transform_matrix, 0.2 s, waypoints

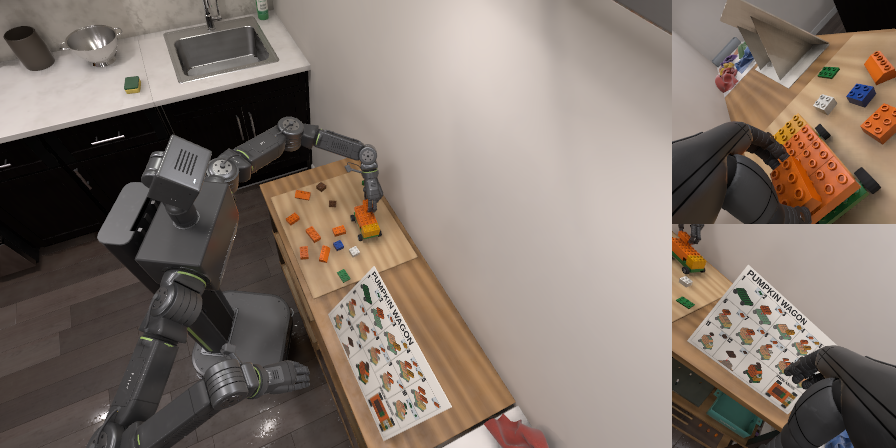R 360 -338 1152, 0 0 -100, 91 42 0, 81, tips 13 -10 103, 18 89 104, 3 90 105, -11 90 102, -24 88 86. L 547 362 929, 0 0 -100, -37 93 0, 42, tips 13 -12 104, 20 -67 105, 5 -67 105, -8 -35 48, -18 -34 43. Base. Camera 480 -497 2068, -4 55 -83, 99 10 2
right matrix: -0.422 0.906 -0.001 0.360 0.906 0.422 0.003 -0.338 0.004 0.001 -1.000 1.152; gripper: 0.081; thumb: 0.013 -0.010 0.103; index: 0.018 0.089 0.104; middle: 0.003 0.090 0.105; ring: -0.011 0.090 0.102; little: -0.024 0.088 0.086
left matrix: -0.928 -0.372 -0.004 0.547 -0.372 0.928 0.000 0.362 0.004 0.001 -1.000 0.929; gripper: 0.042; thumb: 0.013 -0.012 0.104; index: 0.020 -0.067 0.105; middle: 0.005 -0.067 0.105; ring: -0.008 -0.035 0.048; little: -0.018 -0.034 0.043
base: 0.000 0.000 0.000

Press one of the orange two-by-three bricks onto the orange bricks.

left matrix: -0.928 -0.372 -0.013 0.546 -0.372 0.928 -0.001 0.361 0.013 0.004 -1.000 0.923; gripper: 0.028; thumb: 0.014 -0.033 0.100; index: 0.019 -0.056 0.104; middle: 0.005 -0.057 0.103; ring: -0.008 -0.034 0.048
